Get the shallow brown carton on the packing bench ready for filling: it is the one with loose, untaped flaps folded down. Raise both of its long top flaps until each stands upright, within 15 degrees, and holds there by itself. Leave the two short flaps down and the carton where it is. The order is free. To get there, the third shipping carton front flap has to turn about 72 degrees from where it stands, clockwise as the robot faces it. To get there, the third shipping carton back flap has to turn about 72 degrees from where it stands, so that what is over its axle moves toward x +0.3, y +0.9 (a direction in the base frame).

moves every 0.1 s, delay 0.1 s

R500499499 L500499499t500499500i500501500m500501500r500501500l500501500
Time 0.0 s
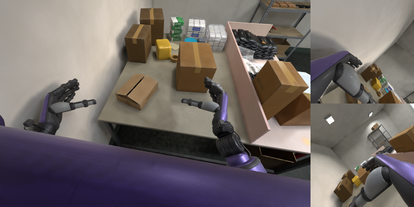C552 R561646390437515576574482565168t526482716i537682718m507683719r478684713l451681680e624670200 L398641383570513571571505429168t526518716i537318718m507317719r478316713l451319680e363649185

L501503501500500502500t500491501i500509501m500509500r500509500l500506504
L504507505501501505500t500488501i500515501m500512500r500512500l500508504
L508513511503502509500t500485501i500513500m500512500r500512500
L512518517504502512500t500487500i500511500m500512500r500512500
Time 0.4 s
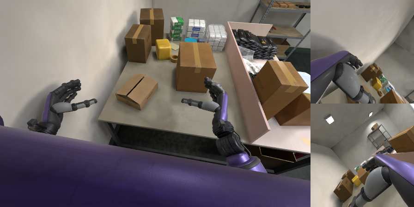C552 R561646390437515576574482565168t526482716i537682718m507683719r478684713l451681680e624670201 L400644386570517570569512428147t527505718i537333720m507329719r478329713l451327684e361650188

L514523521503502515500t500488500i500512500m500512500r500512500l500501501
L517525522503503517500t500488500i500512500m500512500r500512500l500501501
L517526523504503518500t500487500i500511500m500512500r500512500l501504502
R499499498 L517527523503502518500t500489500i500512500m500512500r500512500l501509504
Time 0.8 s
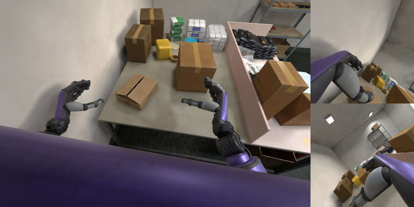C552 R561646390437515576574482565168t526482716i537682718m507683719r478684713l451681680e624670201 L407656396567529568560533427115t527488718i537349719m507346719r478345713l451329685e359655200

L517526523503502518500t500490500i500511500m500512500r500512500l500510504
L518526523503502518500t500498500i500505500m500505500r500505500l500510504
L517526523503502518500t500498500i500503500m500505500r500505500l500508503
L517527523503503518500t500498500i500501500l500513501
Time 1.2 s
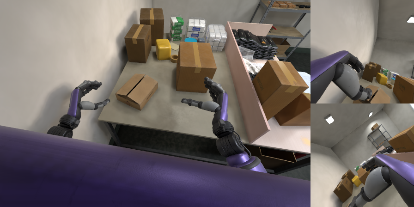C552 R561646390437515576574482565168t526482716i537682718m507683719r478684713l451681680e624670200 L415669407560542568546552428097t527481718i537358719m507356719r478356713l452342691e360660212

L517527523503503518500t500497500m500503500l500512500
L518527523504502518500i500502500m500501500l500507499
L518527522504502518500t500492500i500505500m500502500
L519528521503503518500t500498500i500502500m500501500
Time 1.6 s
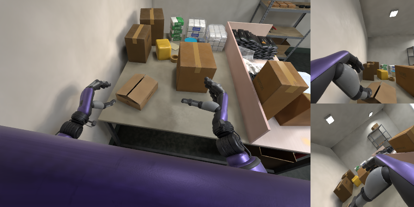C552 R561646390437516576574482565168t526482716i537682718m507683719r478684713l451681680e624670200 L422682417550552569526567430090t527476718i537361719m507359719r478358713l452355691e362664225

L518528522503503517500t500501500i500498500
L517528522503502517500m500499500
L518528521503502518500
L519528521504503518500
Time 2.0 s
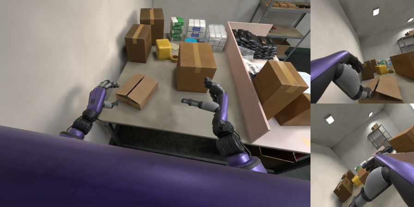C552 R561646390437516576574482565168t526482716i537682718m507683719r478684713l451681680e624670200 L429695427538560570504575434091t527477718i537360719m507359719r478358713l452355691e366667237

L517528520504503517500
L515527518503502515500
L513521514502502512500
L510515509501501509500
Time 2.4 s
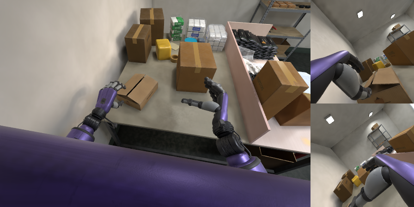C552 R561646390437516576574482565168t526482716i537682718m507683719r478684713l451681680e624670200 L435707436527563572484577438091t527477718i537360719m507359719r478358713l452355691e372670247

L505507504500500505500
L502502500500500502500
L499499499
hold
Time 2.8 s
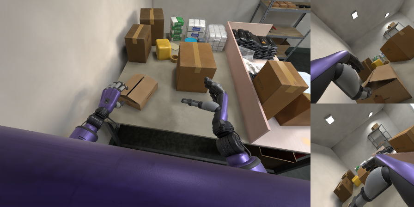C552 R561646390437515576574482565168t526482716i537682718m507683719r478684713l451681680e624670200 L436709437524564573480577439091t527477718i537360719m507359719r478358713l452355691e373670249

hold
hold
hold
L500498498
hold
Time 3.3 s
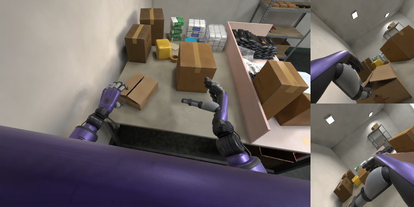C552 R561646390437515576574482565168t526482716i537682718m507683719r478684713l451681680e624670200 L436709437524564573480577439091t527477718i537360719m507359719r478358713l452355691e373670249

hold
L501500499
L505502505
L510505512
L514506519
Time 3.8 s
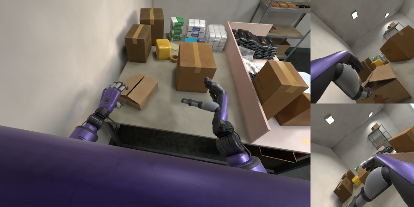C552 R561646390437515576574482565168t526482716i537682718m507683719r478684713l451681680e624670200 L438710439524564573480577439091t527477718i537360719m507359719r478358713l452355691e376671252

L516505521
L515502520
L513499517
L511494511
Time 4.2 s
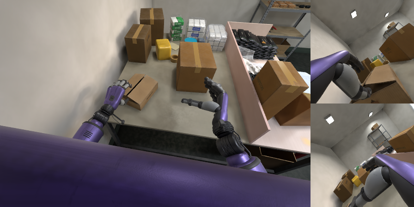C552 R561646390437515576574482565168t526482716i537682718m507683719r478684713l451681680e624670200 L444712448524564573480577439091t527477718i537360719m507359719r478358713l452355691e382672261

L511488505500501500500
L510482499
L510476495500501500500
L513472492500502500500
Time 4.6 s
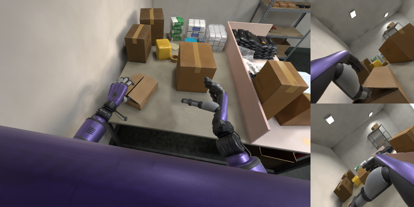C552 R561646390437515576574482565168t526482716i537682718m507683719r478684713l451681680e624670200 L449707451525565572479576439092t526477718i537360719m507359719r478358713l452355691e381671263

L515471490501503500500
L519473488501504499500t500499500
L523476486500505499500
L525480485501505499500
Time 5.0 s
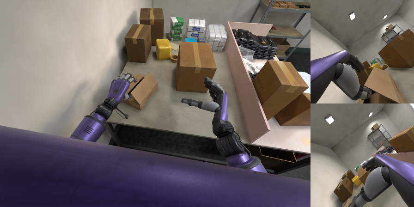C552 R561646390437515576574482565168t526482716i537682718m507683719r478684713l451681680e624670200 L456696446527565571477576439092t526477718i537360719m507359719r478358713l452355691e375670263

L527483485501505500500
L524490486501504500500
L518493489500504499500
L509498493
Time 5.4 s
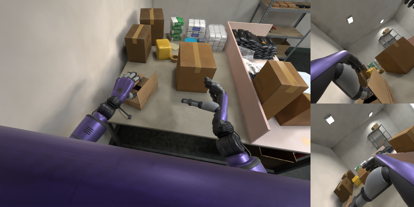C552 R561646390437515576574482565168t526482716i537682718m507683719r478684713l451681680e624670200 L467690441531565570473576441091t526477718i537360719m507359719r478358713l452355691e374669263

hold
hold
L500499499
L499500499
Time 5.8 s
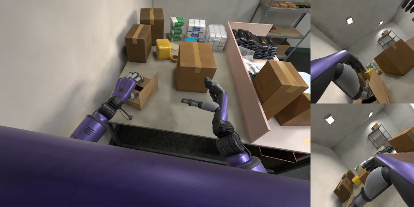C552 R561646390437515576574482565168t526482716i537682718m507683719r478684713l451681680e624670200 L468689440533565569473576441091t526477718i537360719m507359719r478358713l452355691e373669263

L493504501500499500500
L486510504500498500500
L478518507500497500500
L471524509501496500500
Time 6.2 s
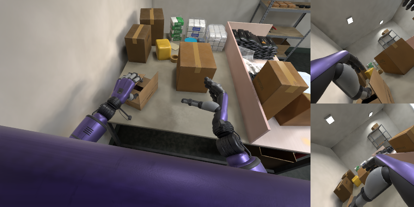C552 R561646390437515576574482565168t526482716i537682718m507683719r478684713l451681680e624670200 L464692441531565569473576441091t526477718i537359719m507359719r478358713l452355691e374669262

L468530509500495500500
L470533507500495500500
L472530508500495500500
L472525510500495500500
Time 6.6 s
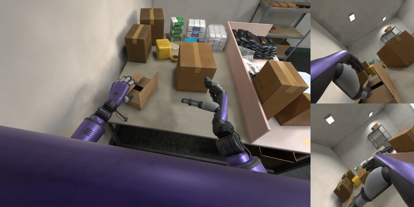C552 R561646390437515576574482565168t526482716i537682718m507683719r478684713l451681680e624670200 L451706446528564572477577440091t526477718i537360719m507359719r478358713l452355691e378671260

L476516512499495501500
L479508514499495501500
L484502515499495501500
L488499515499496501500
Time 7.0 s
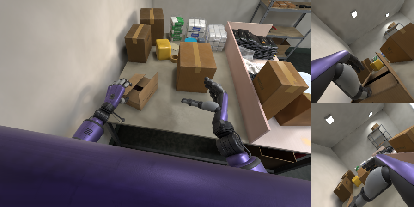C552 R561646390437515576574482565168t526482716i537682718m507683719r478684713l451681680e624670200 L440712452524564573481577439091t526477718i537360719m507359719r478358713l452355691e381671263

L491492513500497501500
L491487510500497501500
L491480507
L491474505500498501500t500501500
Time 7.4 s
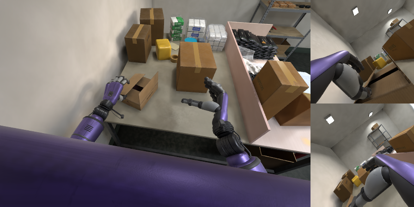C552 R561646390437515576574482565168t526482716i537682718m507683719r478684713l451681680e624670200 L436709457521564574483577438091t526477718i537360719m507359719r478358713l452355691e381671266

L487472506500497500500
L484472508500497500500
L480473510501497500500
L477476511501497500500
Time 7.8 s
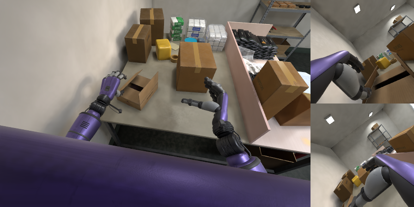C552 R561646390437515576574482565168t526482716i537682718m507683719r478684713l451681680e624670200 L430698461518565574485576437092t526478718i537360719m507359719r478358713l452355691e376669268

L474481512501496500500
L473484513501496500500t499499500
L477489511501496500500
L482493509501497500500t500499500
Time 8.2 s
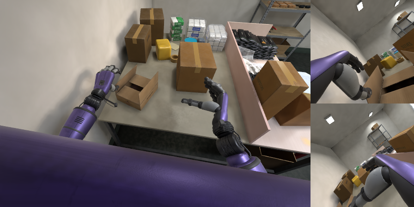C552 R561646390437515576574482565168t526482716i537682718m507683719r478684713l451681680e624670200 L419690467514565575489576436092t526477718i537359719m507359719r478358713l452355691e373667272

L491497504
hold
hold
hold
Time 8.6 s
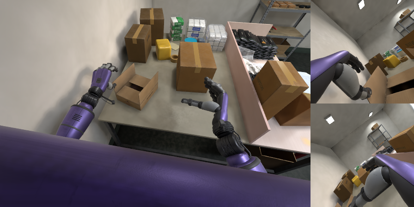C552 R561646390437515576574482565168t526482716i537682718m507683719r478684713l451681680e624670200 L416689469513565575490576436092t526477718i537360719m507359719r478358713l452355691e373667273

L500494492e504500506
L499488484502499500500t500504500i500496500m500496500r500496500l500496500e501501498
L499478477503499500500t500513500i500487500m500488500r500488500l500487500e500502491
L499469474504500500500t500520500i500480500m500480500r500480500l500482497e499501489
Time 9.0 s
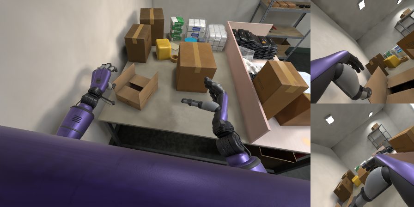C552 R561646390437515576574482565168t526482716i537682718m507683719r478684713l451681680e624670200 L415686465512563577491578438097t526479718i537357720m507356719r478355713l452351691e372668267

L498461477505501500500t500524500i500479500m500476500r500478500l500481494e496500492
L496456482505501499500t500522501i500476500m500476500r500477500l500482492e493498498
L496453487505500499500t501515500i500480499m500480500l500486493e490496504
L495451491506500499500t500512498i500489498r500488500l499491495e490495509
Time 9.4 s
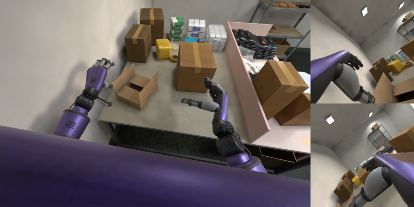C552 R561646390437515576574482565168t526482716i537682718m507683719r478684713l451681680e624670200 L414669456512558581491582443159t526509718i537324720m507325720r478325713l451325683e369668259

L495454493505501499500r500493500e491495513
L495458496505501499500e493495515
L496467498e496496516
L497478499503500500500l501501501e499498516
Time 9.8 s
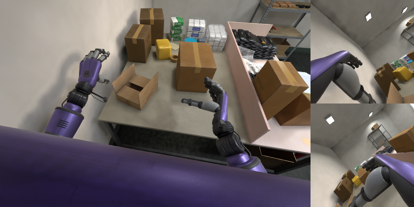C552 R561646390437515576574482565168t526482716i537682718m507683719r478684713l451681680e624670200 L412650454513552584492585449168t526518716i537320719m507317720r478316713l451319680e364666260

L499489499e503500514
Ll501500500
Ll500499500
hold
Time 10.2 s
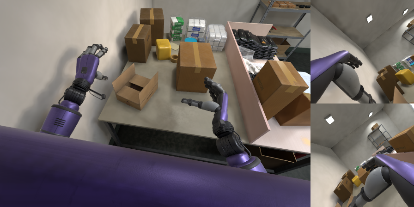C552 R561646390437515576574482565168t526482716i537682718m507683719r478684713l451681680e624670200 L411646454513551585492586450168t526518716i537320719m507317720r478316713l452320680e364666260

hold
hold
hold
hold
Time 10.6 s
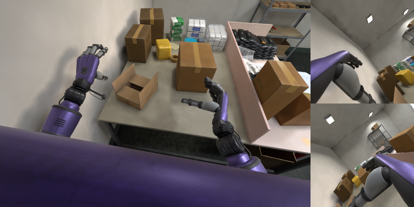C552 R561646390437515576574482565168t526482716i537682718m507683719r478684713l451681680e624670200 L411646454513550585492586450168t526518716i537320719m507317720r478316713l451320680e364666260

hold
hold
hold
hold
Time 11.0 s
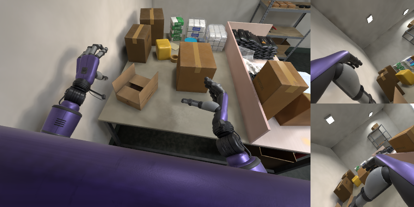C552 R561646390437515576574482565168t526482716i537682718m507683719r478684713l451681680e624670200 L411646455513550585492586450168t526518716i537320719m507317720r478316713l451320680e364666260

hold
hold
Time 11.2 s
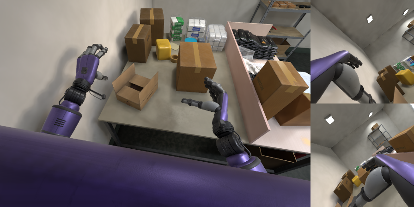C552 R561646390437515576574482565168t526482716i537682718m507683719r478684713l451681680e624670200 L411646454513550585492586450168t526518716i537320719m507317720r478316713l451320680e364666260

hold
hold
hold
hold
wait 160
done
